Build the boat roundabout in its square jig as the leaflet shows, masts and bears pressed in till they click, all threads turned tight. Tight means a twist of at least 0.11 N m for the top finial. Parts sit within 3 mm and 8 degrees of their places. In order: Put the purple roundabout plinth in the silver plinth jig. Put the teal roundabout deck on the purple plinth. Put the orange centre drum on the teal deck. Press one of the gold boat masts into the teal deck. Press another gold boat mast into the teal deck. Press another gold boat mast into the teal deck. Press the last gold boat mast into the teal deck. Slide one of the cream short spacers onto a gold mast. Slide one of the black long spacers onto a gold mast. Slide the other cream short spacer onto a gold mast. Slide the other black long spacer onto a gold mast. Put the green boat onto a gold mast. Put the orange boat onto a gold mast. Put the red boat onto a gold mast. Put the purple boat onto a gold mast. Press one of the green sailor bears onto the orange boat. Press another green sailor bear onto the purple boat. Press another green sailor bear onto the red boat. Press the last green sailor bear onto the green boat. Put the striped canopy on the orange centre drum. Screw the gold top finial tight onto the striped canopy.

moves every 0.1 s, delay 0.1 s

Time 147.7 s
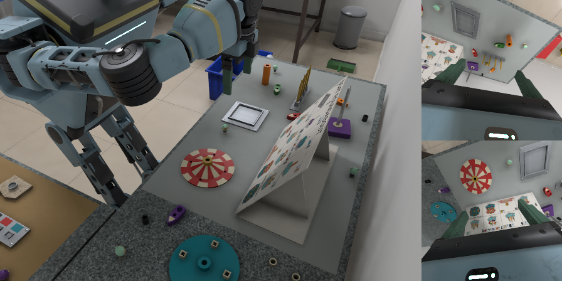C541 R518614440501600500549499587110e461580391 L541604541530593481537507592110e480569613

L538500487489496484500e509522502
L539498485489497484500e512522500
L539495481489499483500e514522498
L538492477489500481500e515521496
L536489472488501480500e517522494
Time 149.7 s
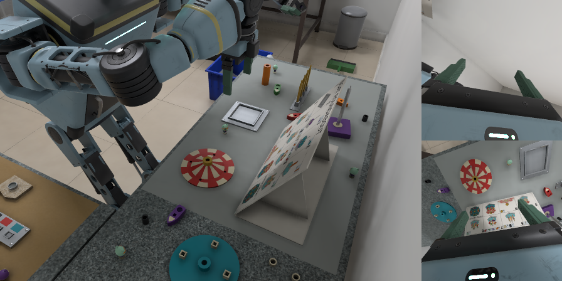C541 R518614440501600500549499587110e461580391 L562564467521480404550418528110e517591589

L469521481517518460500
L473528486518518462500
L478534492519518464500
L483538499520519465500e506485487
L489541505521518467500e505482488
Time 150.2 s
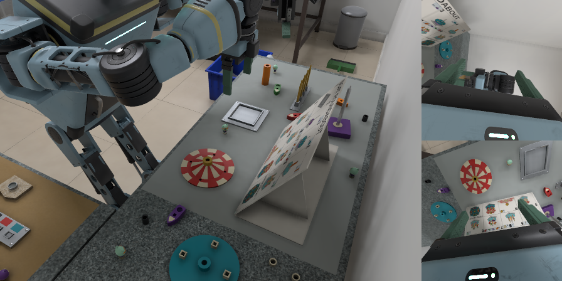C541 R518614440501600500549499587110e461580391 L547578460483512402484402491110e521585581

L496540512522518469500e503482488
L502539518523517472500e502482489
L507536523523516475500e501482490
L511532527523515477500e501484490
L515527531523514479500e500484491
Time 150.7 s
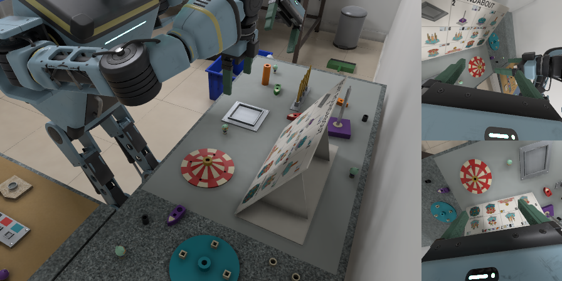C541 R518614440501600500549499587110e461580391 L547598468474561425431434470110e523576576

L517522534523512482500e499484492
L518516535523511484500e499484491
L518513535522509486500e499486492
L518506534520508488500e498487494
L517502533518507490500e498487494
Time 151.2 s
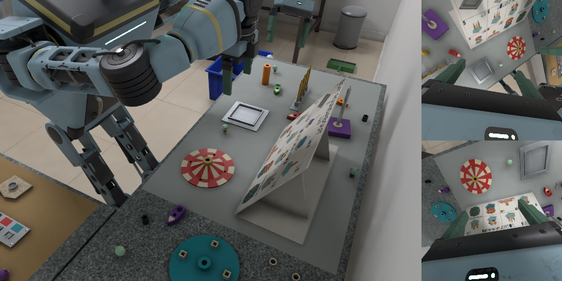C541 R518614440501600500549499587110e461580391 L557608486486591462409473468110e522568571

L515500531517505492500
L513497528516504493500
L511497525514503495500
L509495521511503496500
L508495518509502497500
